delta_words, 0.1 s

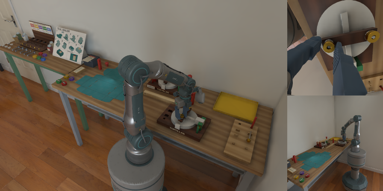R 231 882 912, 5 100 2, 90 -5 44, 33. Base. Camera 987, -1 62 78, 100 2 0

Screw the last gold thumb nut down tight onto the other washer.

R left 5 away 6 ccw 29 B500500500
